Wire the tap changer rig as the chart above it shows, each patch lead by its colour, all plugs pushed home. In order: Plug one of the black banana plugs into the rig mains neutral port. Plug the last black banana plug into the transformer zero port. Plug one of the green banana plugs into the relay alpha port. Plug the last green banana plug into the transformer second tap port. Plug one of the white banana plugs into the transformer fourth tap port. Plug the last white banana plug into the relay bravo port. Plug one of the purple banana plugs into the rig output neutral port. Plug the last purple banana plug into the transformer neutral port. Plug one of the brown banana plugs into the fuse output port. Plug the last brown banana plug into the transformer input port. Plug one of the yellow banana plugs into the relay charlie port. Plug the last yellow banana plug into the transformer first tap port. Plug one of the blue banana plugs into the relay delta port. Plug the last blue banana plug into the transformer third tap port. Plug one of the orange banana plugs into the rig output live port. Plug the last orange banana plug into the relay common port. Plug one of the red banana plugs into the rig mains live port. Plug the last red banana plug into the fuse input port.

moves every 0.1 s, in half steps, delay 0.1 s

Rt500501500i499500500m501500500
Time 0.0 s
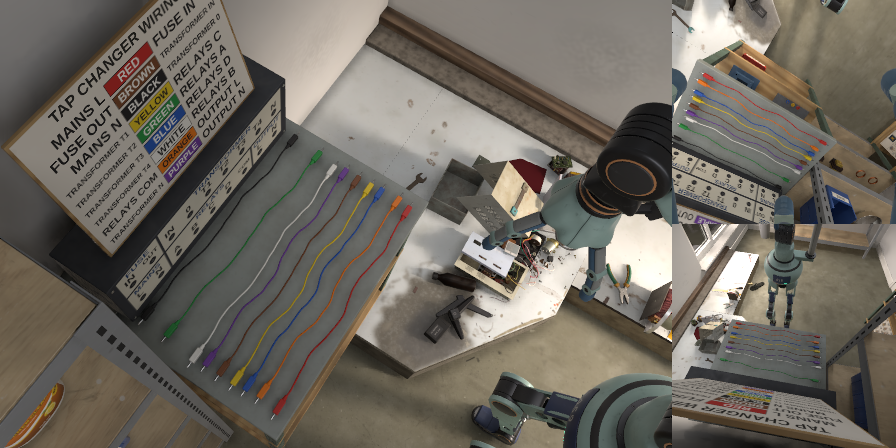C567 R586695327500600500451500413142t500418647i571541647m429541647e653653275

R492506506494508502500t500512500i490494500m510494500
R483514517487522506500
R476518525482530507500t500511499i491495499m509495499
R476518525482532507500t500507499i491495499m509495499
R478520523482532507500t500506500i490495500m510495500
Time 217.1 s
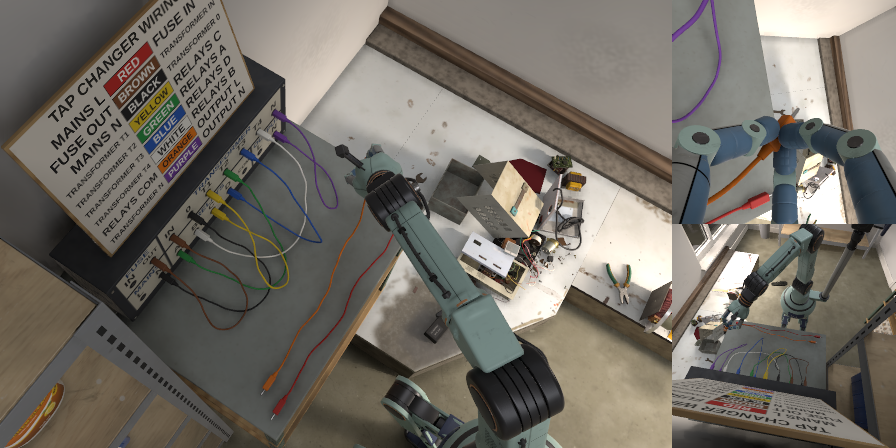C567 R535778400491574567591478536004t500488645i504502641m489507646e575715280

R458484515501464511500t499513493i497498499m513484489
R456488517501464511500t499515492i495497497m515483487
R456492517500464513500t499515491i495496496m516483486
R456494517500462513500
R456494517501462511500i496497497
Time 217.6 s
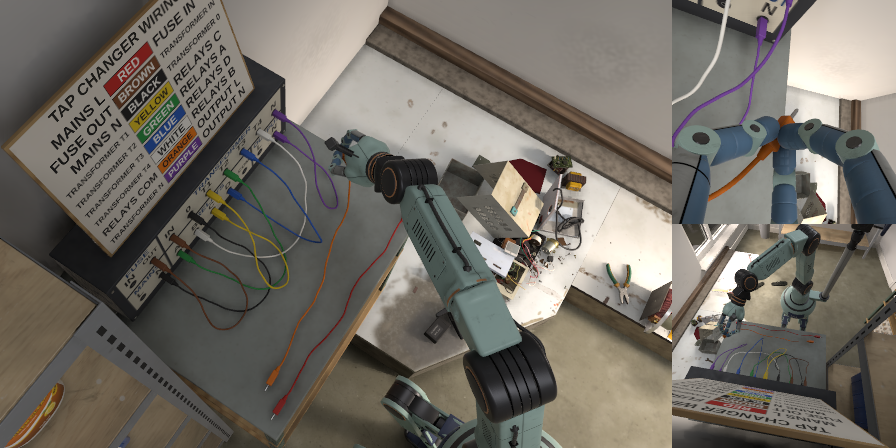C567 R522774405461570560575487564003t500488645i503502641m489507645e575716285

R455494518501464511500
R455494518500464513500
R454498520500464513500
R450510522500464513500t499515491i497498498m516482486
R446522526500464513500
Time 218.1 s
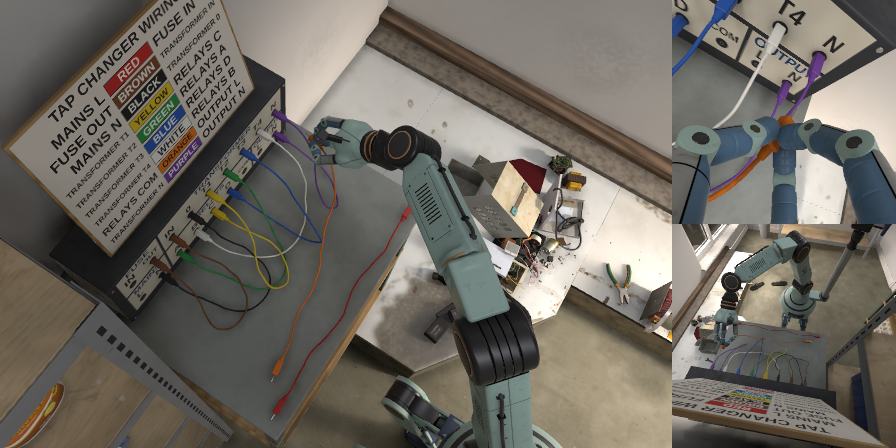C567 R509772409437565543551493586003t500488645i503502641m489507645e573722297

R445540528500468510500
R450558522501476508500
R459566506501484506500t499515491i498498499
R471568492500490503500t500514493i490495493m520488487
R477568487500496503500t500509496i496498498m514492492
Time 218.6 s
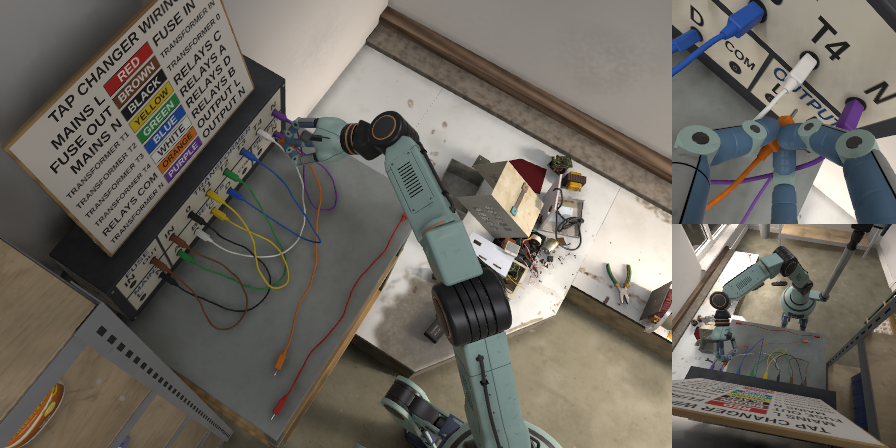C567 R496786414424560527530496595003t500488645i503502641m489507645e568733314

R477564490
R475552493t500510496
R477536497i496497497m513490492
R487518500
R494504501
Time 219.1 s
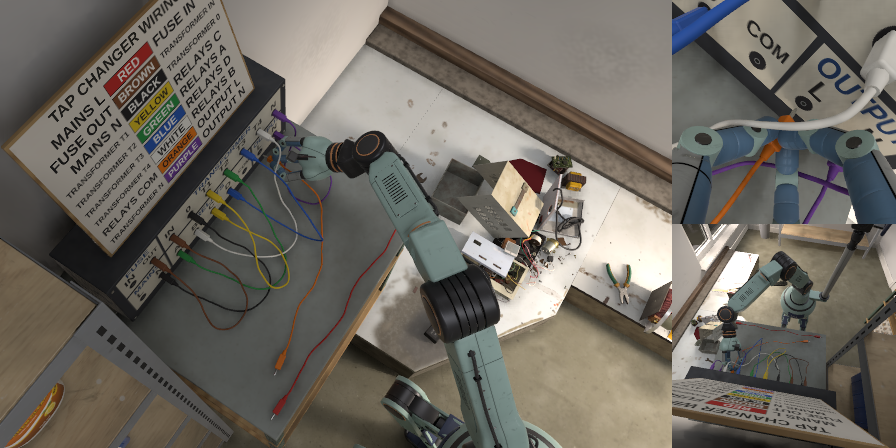C567 R490799412423559526529496595003t500488646i503502641m490509646e565737316

Rt500509496i497498498m512490493
R500500500t500508496i497499499m511491493
Ri498499499
Ri498499500m510491494
Rt500507497i499499500
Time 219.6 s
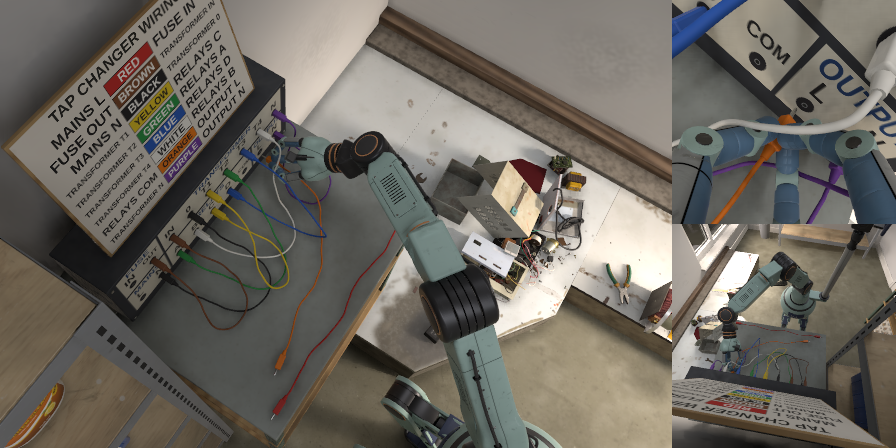C567 R489799412423559526530496595003t500488646i503502641m490509646e565737316

Ri499500500m509492495
R500500503
R501500506502502501500t500507497i500500501m508492495
R499500507t500506497
R496500505t500505498i501501501m507493496
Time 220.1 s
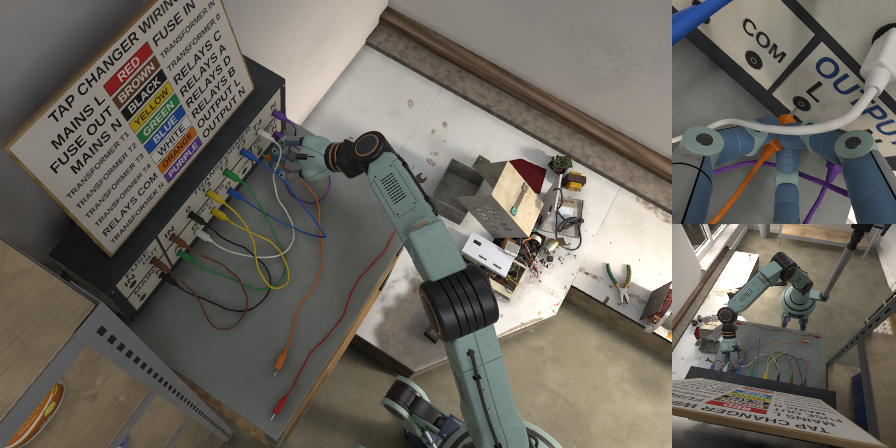C567 R489799413423558527530496595004t500488646i504502642m490509647e565737317

R495500503
R495500503i501501501m506493497
R493500505t500505498i501501501m505494497
R491500505t500504498i502501501
R492500504m504494498
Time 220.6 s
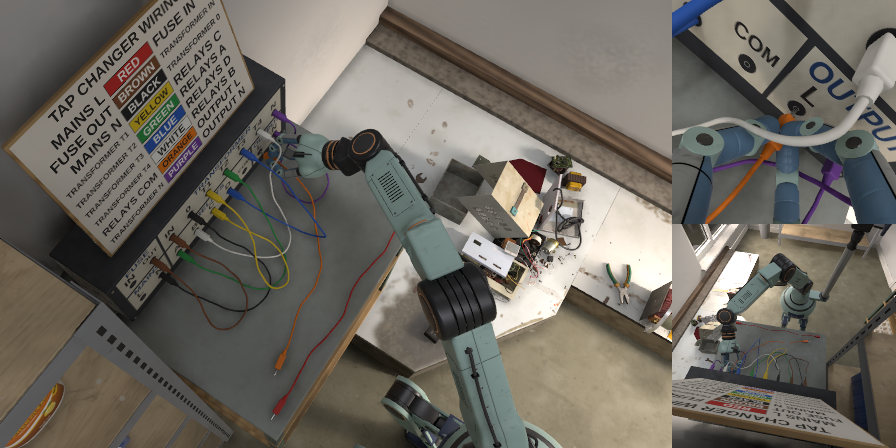C567 R488799414423558527530495595005t500488647i505503644m490509647e564738318

hold
hold
R499500502m505495497
Rt500507497i497499498m508493495
R500500500t500511495i492496495m513490492
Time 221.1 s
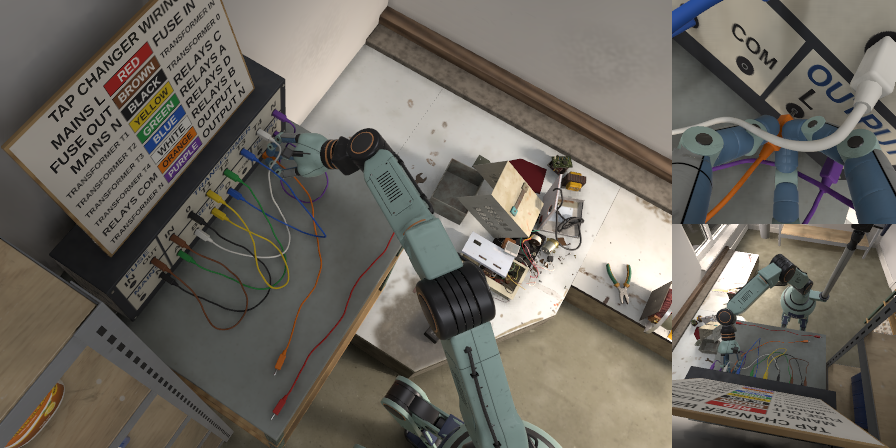C567 R488799414423558527530495595006t500487647i506504644m490509647e564739318

Rt500515492i487493491m519487487
R495500503i490494494m518487488
R489500507t500511495i495497497m513489492
R487502507t500512494i494496496m515488490
R487502507t500513494i492495495m517487489
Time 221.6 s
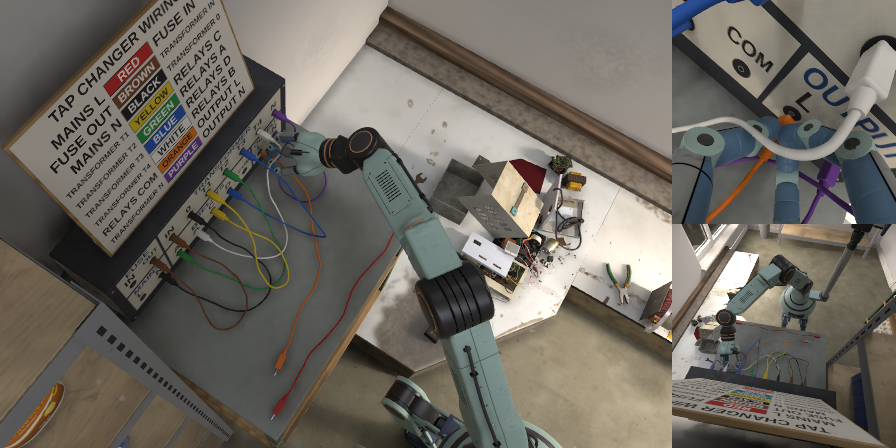C567 R487799415423558527530495595002t500489646i503502642m490509647e564739318

R485502509t500514492i491494493m518486487
R483504509i492495494
Rt500514493m518487488
Rt500515492i493495495m519487487
Ri492495495m519486487
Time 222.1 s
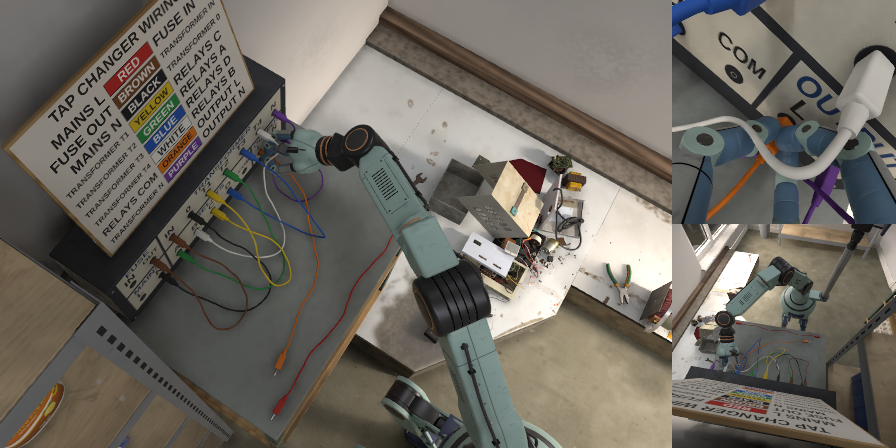C567 R485799416424558527530496595001t500488646i501501641m490508647e563741320

hold
R494504501i493495495m518487487
R498502499t500508496i500499500m511491493
R502500497t500498499i510505504m499498498
R505500497t500494501i514508506m494500500
R508500496t500493500i515509505m492500500
R513496493t500494501i509505503m493501501
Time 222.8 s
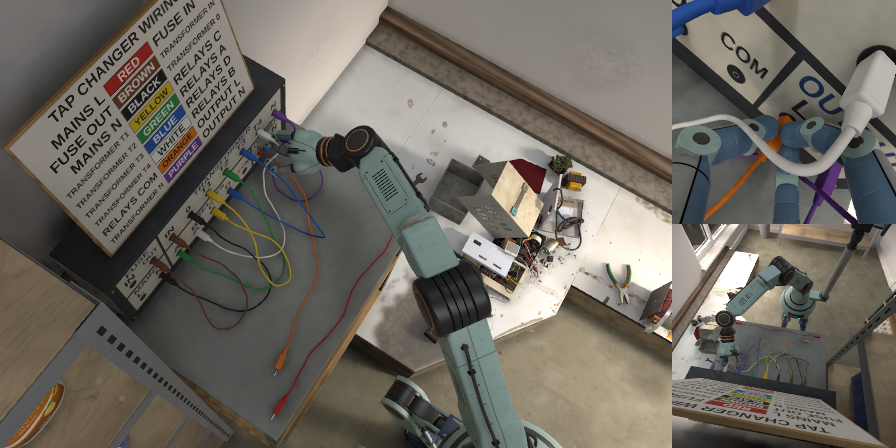C567 R485799415423558527530495595009t500486646i508504644m489509646e563740319

R517492491t500496500i505503501m494502500
R528486487m498501500
R535472487
R535450494
R533430503500498500500
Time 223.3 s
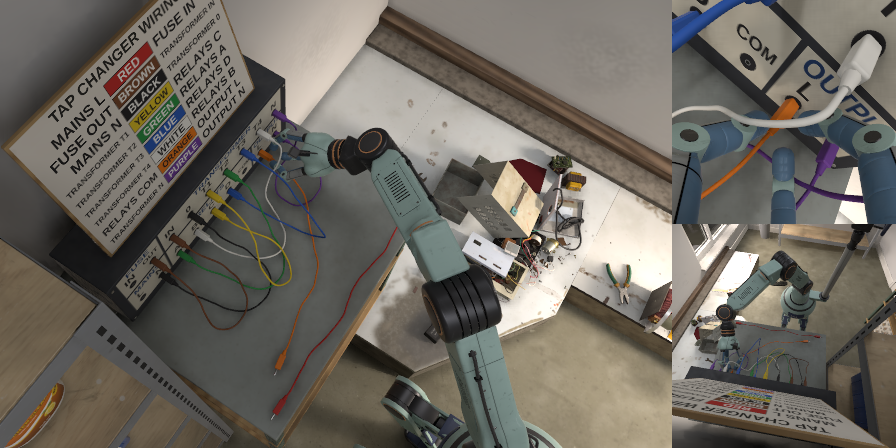C567 R492795413423558527531495595025t500479647i517510647m482510647e566735315

R534416509500496500500
R540414501503490500500
R547426479506478499500
R545444459507468501500
R527472443507464501500
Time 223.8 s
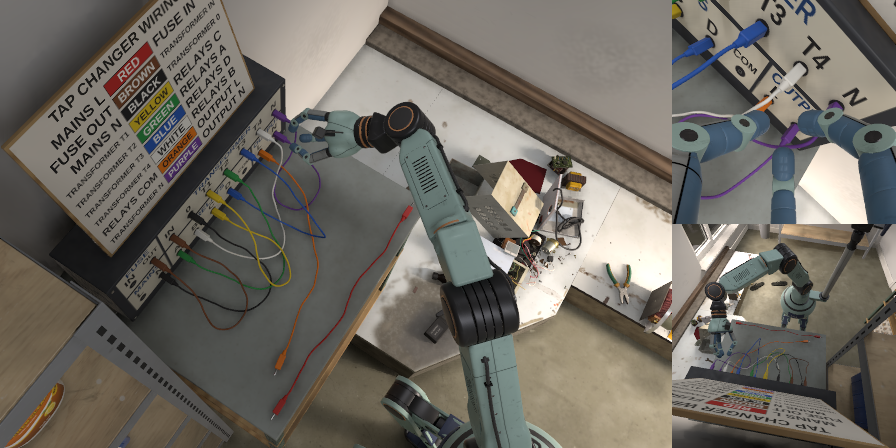C567 R503774411421558522522493597025t500479647i518510647m482510647e572731313

R507494432508464499500
R497504426508462499500
R494508427508462499500
R494510427508462499500
R492512425508462499500
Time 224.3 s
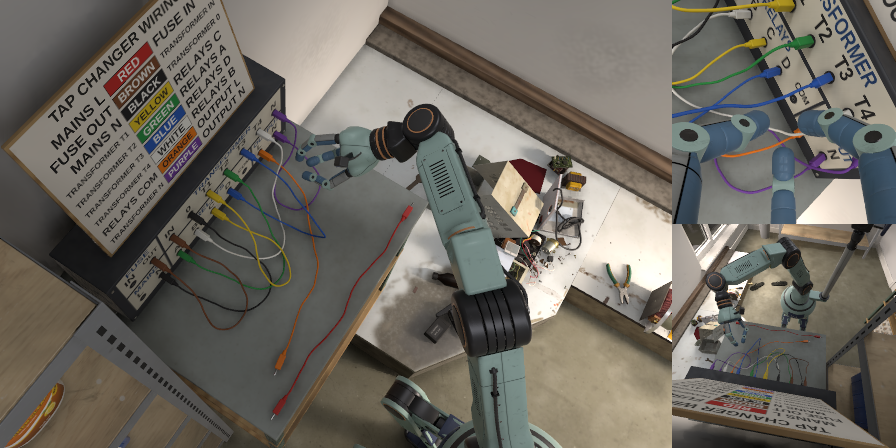C567 R506771393418557499489485598025t500479647i518510647m482510647e574727308

R492512425508460499500
R492510425508460499500
R492510425508462499500
R492510425508462499500
R492510425508462499500
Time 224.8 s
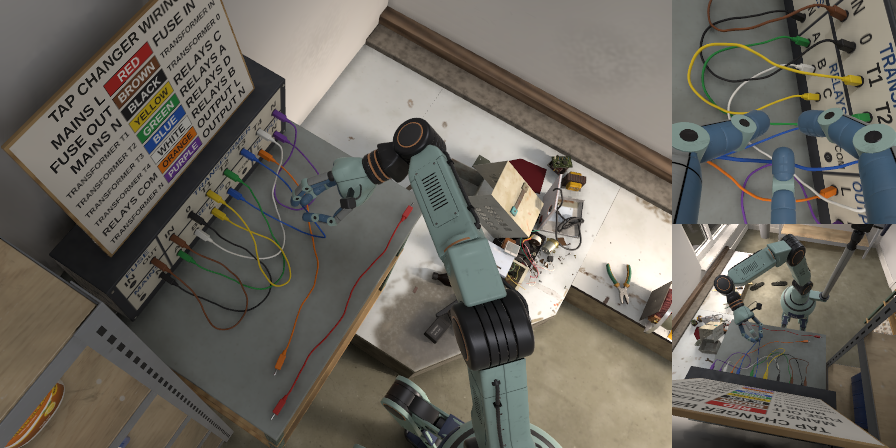C567 R504774371423559476455476586025t500479647i518510647m482510647e573724302

R492510425508462499500
R492512425508462499500
R493514428508462499500
R492516433508464499500
R493520434508464499500
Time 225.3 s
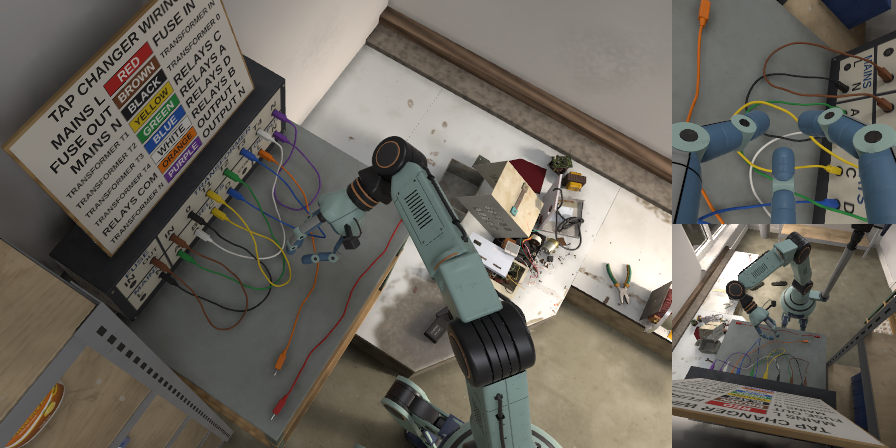C567 R502777351435562456429470563025t500479647i518510647m482510647e571722297

R495524435508462499500
R494528437508462499500
R493532438508464499500
R493534441508464499500
R493538444510462497500
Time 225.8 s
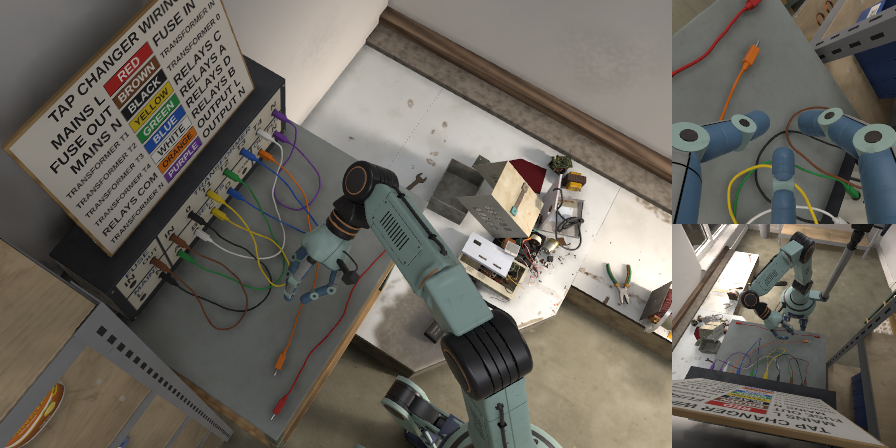C567 R501784332453567442412466532025t500479647i518510647m482510647e568721293

R494540447510464497500
R495536455507470498500
R497530465506476499500
R498516483
hold
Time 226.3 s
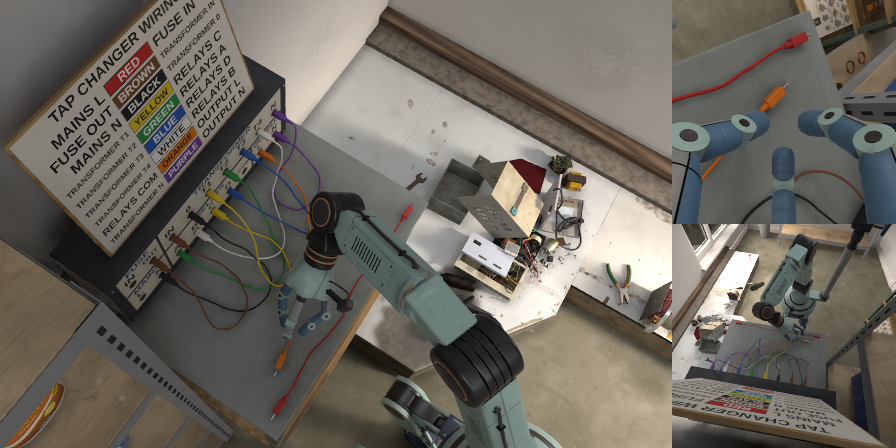C567 R500794319473572436406466502025t500479647i518510647m482510647e565722291

hold
R491516483
R480534464500498500500
R476540459
R480538464
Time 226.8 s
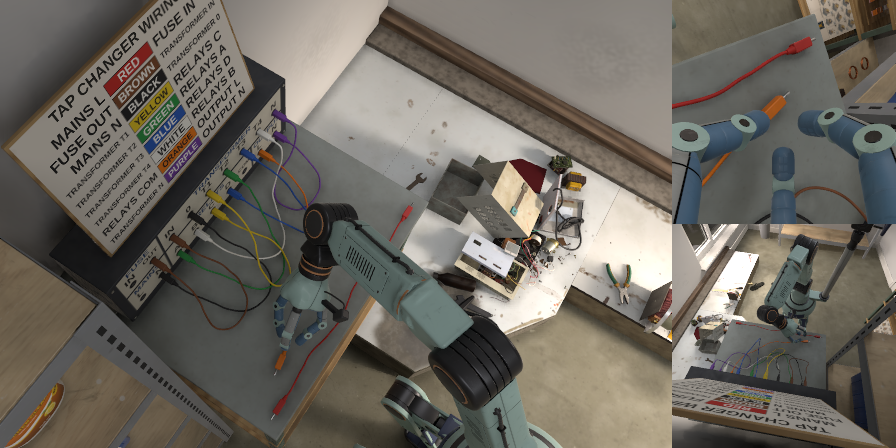C567 R498798314474572436406466500025t500479647i518510647m482510647e564721290

R487536472
R492536484
R498532493
R498524499
R500514500
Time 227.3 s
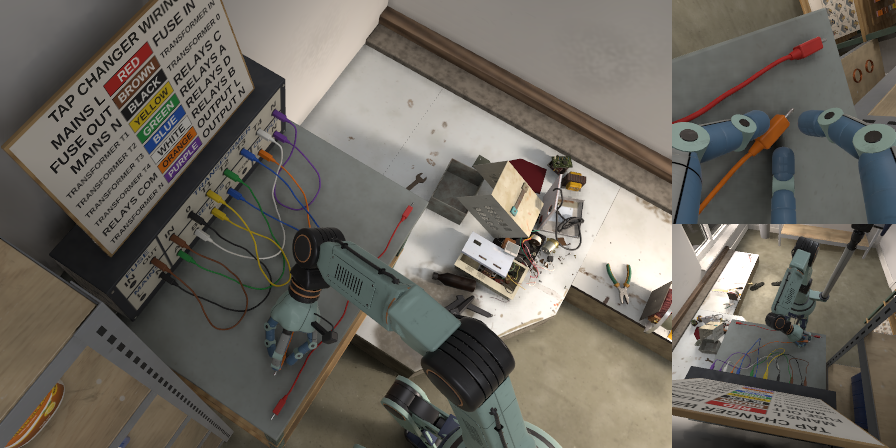C567 R494808308474572436406466500025t500479647i518510647m482510647e562722290

R500510500
Rt500503501i495497499m504497500
hold
Ri495497500
R497506500t500502501i496498500m503497500
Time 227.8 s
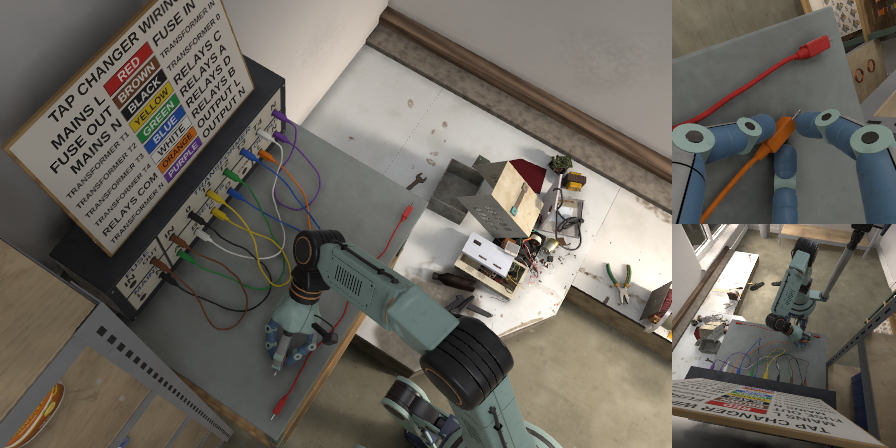C567 R495810308474572436406466500016t500485645i514509646m486509646e562723291

Rt500499500i498498499m502498499
Rt500506497i490494494m510493494
Rt500511494i484490489m517489489
Rt500513493i483490488m519487487
R500498500i487493491m517487488
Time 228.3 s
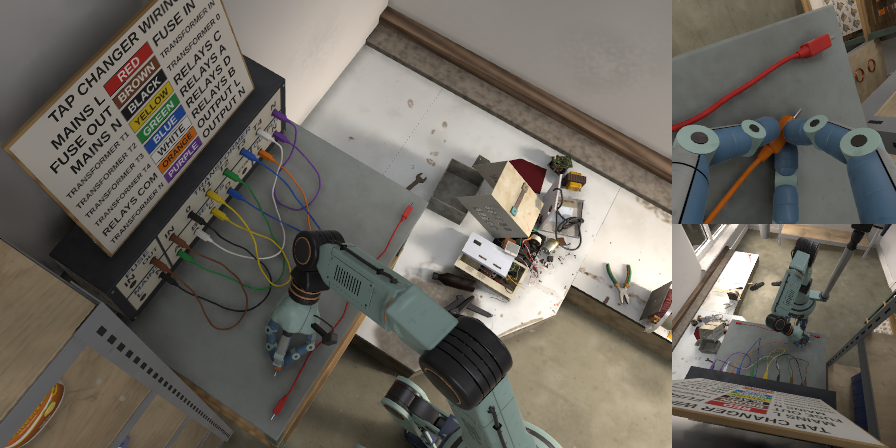C567 R495810308474572436406466500006t500488644i507504643m489508645e561723291

R500490500
R500478503i490495494
R502468507t500510495i496498498m513488491
R503472505t500508496i500500501m510490493
R500486503m510489493
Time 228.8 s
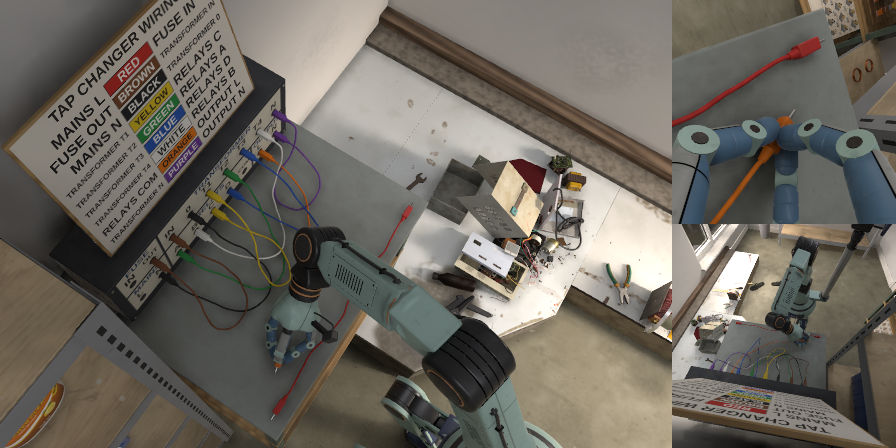C567 R495806308474572436406466500003t500488644i503502641m490508645e563722290

R499496502
R500500500m510488492
hold
hold
R500474503497508500500
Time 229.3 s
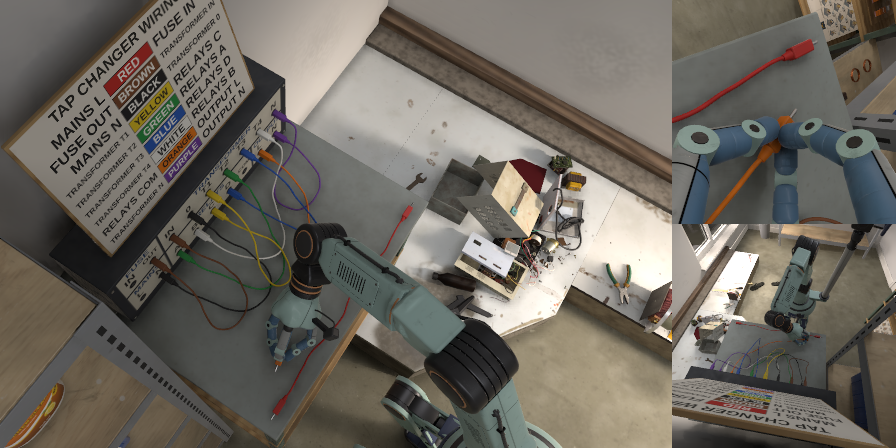C567 R495804309474572436406466500004t500488645i504502642m489508645e563722289

R501446506494516501500
R503426512494524501500
R504422521493530499500i500499500m509487492
R504428531492532501500
R504440541492534501500t500511494i498498498m511486490
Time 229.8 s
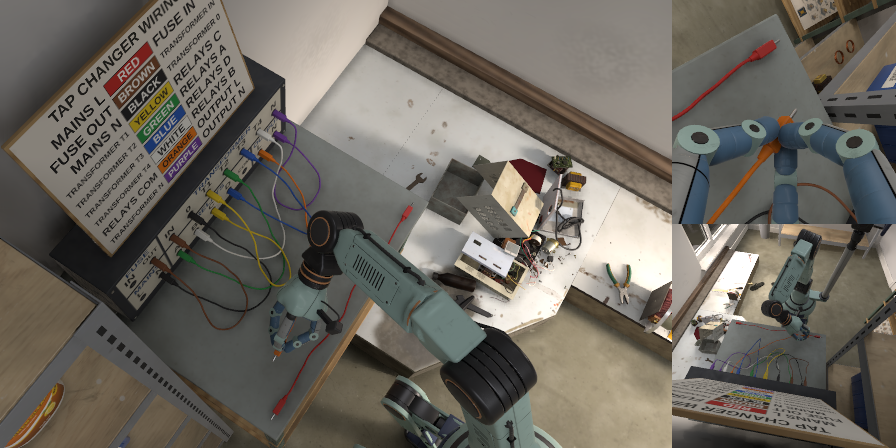C567 R495789312463569438408466518004t500487645i504502642m489508645e569718285

R505454552490534500500t499513493i496497497m513485489
R506464561492536501500t499511494i498498499m511486491
R507478566492536501500i500499500m510487491
R506486571492534501500t499510495i502500501m509487492
R505490575492534501500
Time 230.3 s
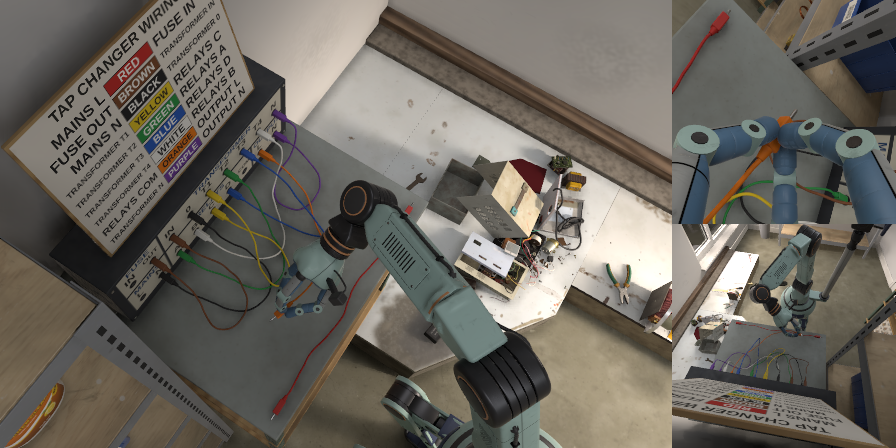C567 R496777327443564449419469550003t500487645i504502642m489507645e572717284

R507494579492536501500
R507496579492536501500t499512493i498499499m511485490
R505494578492534501500t499514493i496498498m513484489
R505494578492534501500t499515491i494497496m515483487
R505494581493536502500
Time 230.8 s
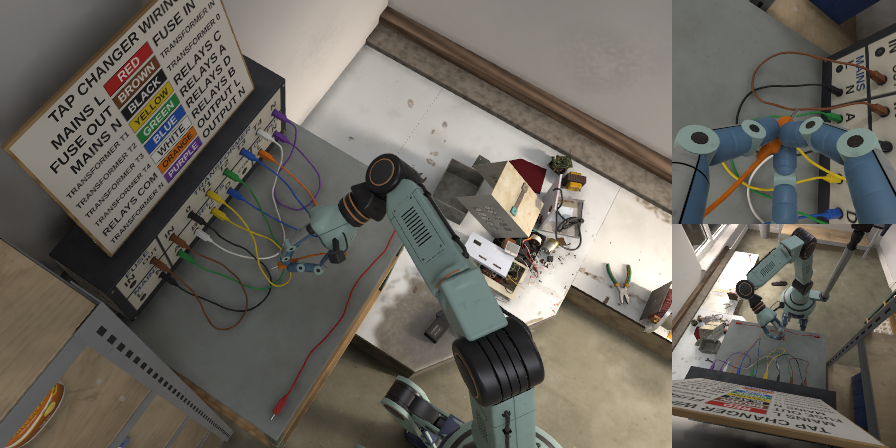C567 R497775349429560464440474575004t500488645i505502642m489507645e572719291

R505496581494536501500t499515491i495497497
R505494578493536499500t499515492i496498498m515482487
R505494578492536501500
R505494578493536502500
R505496578492536501500t499515491i497498498m515482486
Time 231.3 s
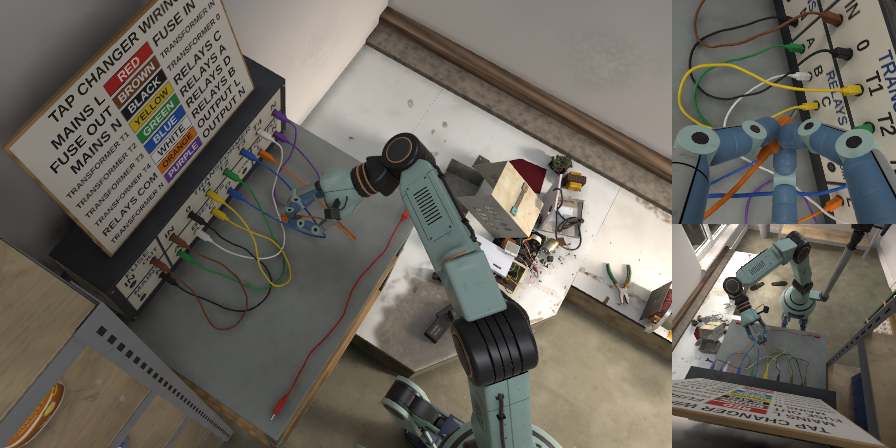C567 R499773371420558485469480593003t500488645i503501641m489507645e572722298

R505494578492536501500
R504496576494536501500t499515491i498499499
R499498576494536501500
R486512563492534501500
R471526551492534501500
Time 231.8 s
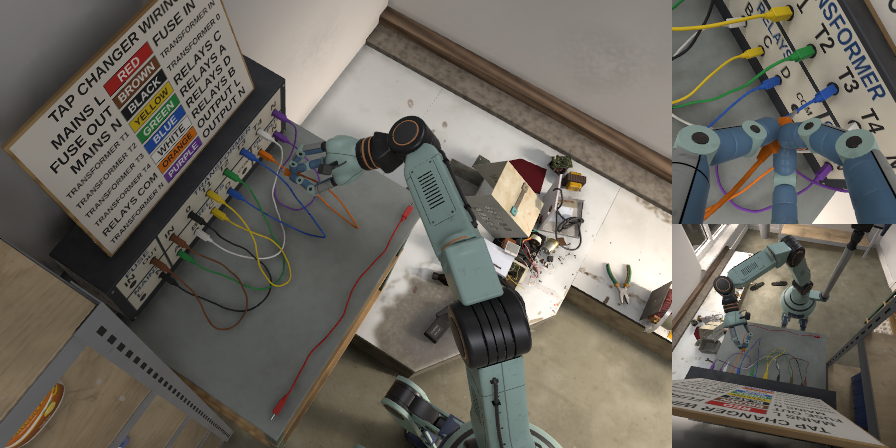C567 R500772394419558508501488599003t500488644i504501641m489507645e572726305

R458542534494532501500
R452556519494528501500t499515491i499499500m515481486
R460564502497520500500
R470566489500512500500
R475564483t500514493i489494492m519489488
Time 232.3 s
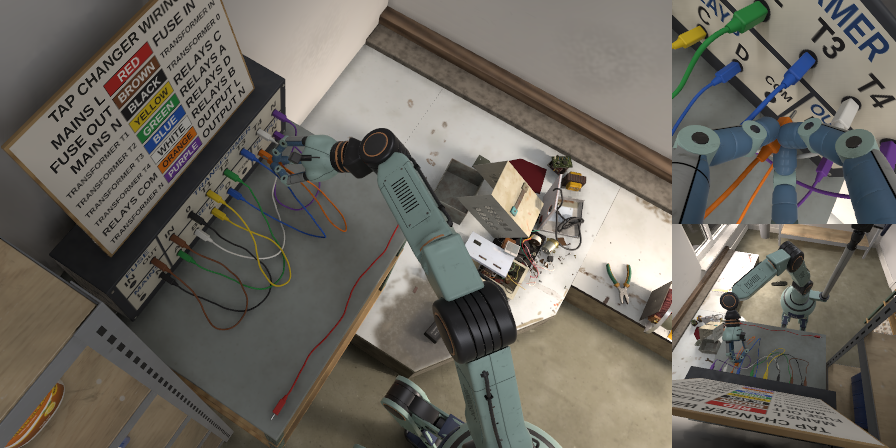C567 R490785403423558525527494596003t500488644i504501642m489507645e567728307

R477562487t500511494i492496494m516490490
R477548494t500509496i495498496m513492492
R477534500i495498497
R484518500
hold
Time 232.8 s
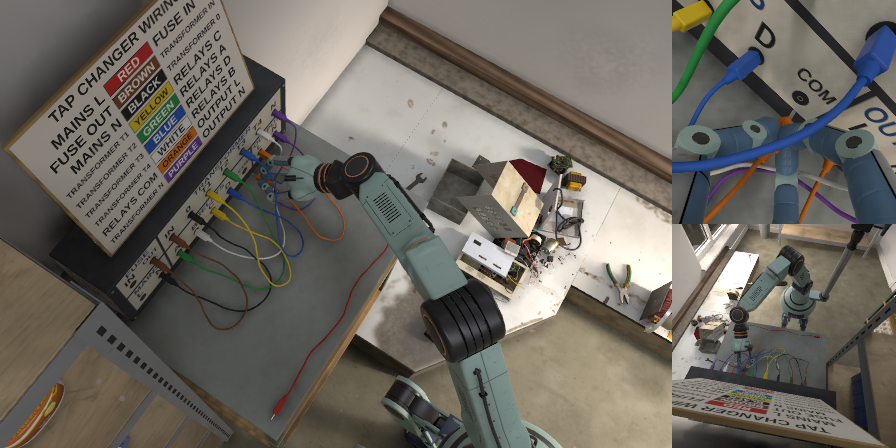C567 R483799400423558527529494596003t500488645i503501641m490508645e564731308

hold
hold
hold
hold
hold
R497500500502502504500
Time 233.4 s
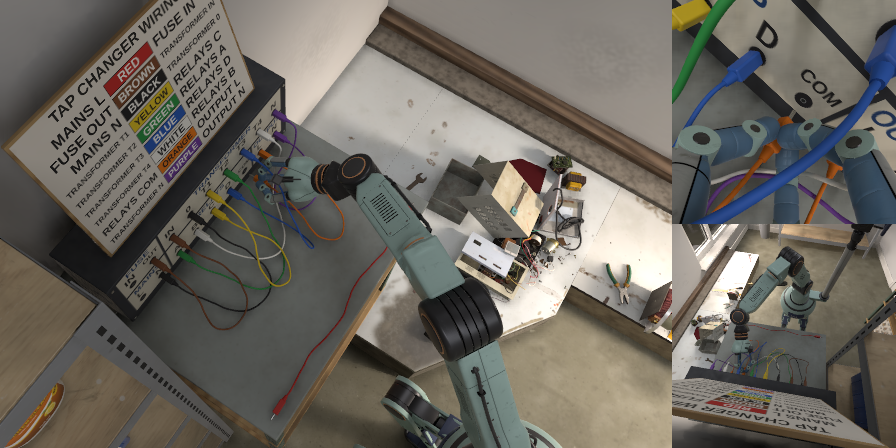C567 R483800400423558527529494596003t500488645i503501641m490509645e563732308

R493500502505504509500
R492500504
R491500505
R489500507
R491500505
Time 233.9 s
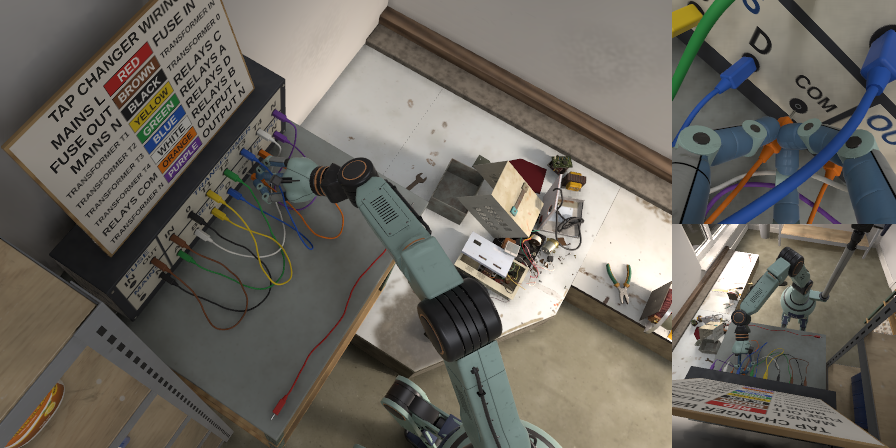C567 R481799401421554530531493595003t500488645i503501641m490509645e563732309

R493500505
R493500505
R495502503
Rt500510495i494497496m513489491
Rt500512494i492496495m515488490
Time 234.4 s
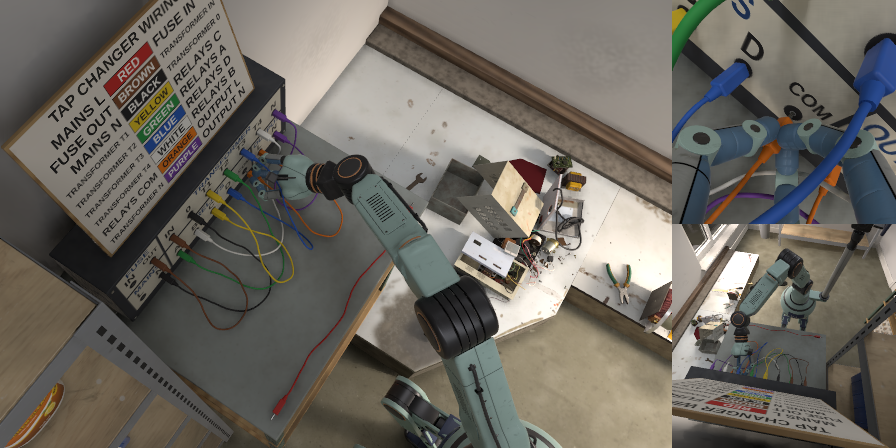C567 R479799402421554530531493595003t500488645i503501641m490509645e562733310

Rt500513493i491495494m517487488
Rt500515492i489494493m519487487
hold
R500500500500498500500
R496502502
R491502505t500512494i492496495m516488490
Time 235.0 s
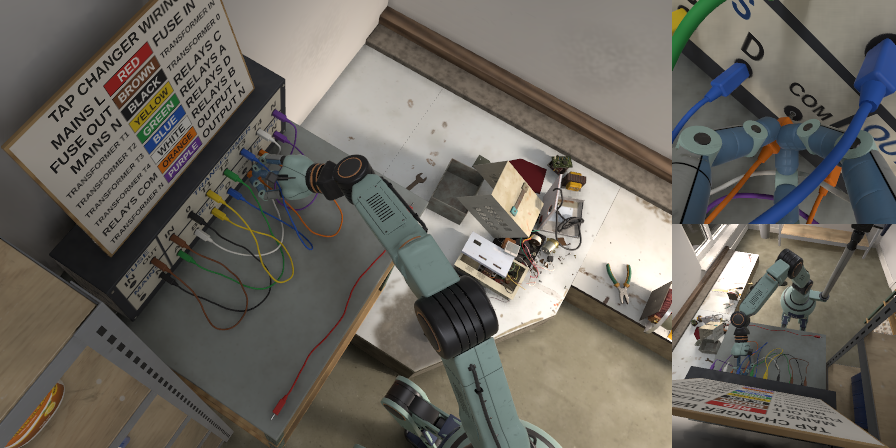C567 R479799402421554529530493595002t500489645i502501641m490508645e562733310

R487502507t500513493i491495494m517487488
R485502509m518487488
R484502510
R481504511m518488488
Ri493496495
